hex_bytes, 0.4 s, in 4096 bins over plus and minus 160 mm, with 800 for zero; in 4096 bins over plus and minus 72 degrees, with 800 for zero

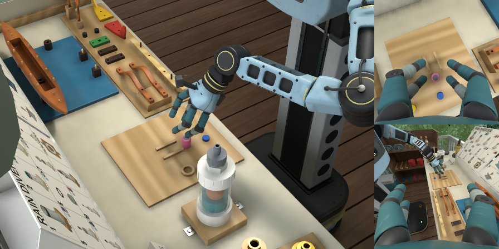R -129 747 1431, 32 41 -85, -94 2 -34, 112, tips 19 -66 131, 19 66 131, -19 66 131, -19 -66 131. L -18 991 1015, -55 83 -9, -16 0 99, 39, tips 19 27 131, 19 -28 131, -19 -28 131, -19 28 131. Base. Camera 1080, 0 70 71, 100 0 0

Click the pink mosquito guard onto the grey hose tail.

8008008008008008000008008008008008008008008008008008008007FB7F7807800800800A6B800800800800800800800800800800800800800800800
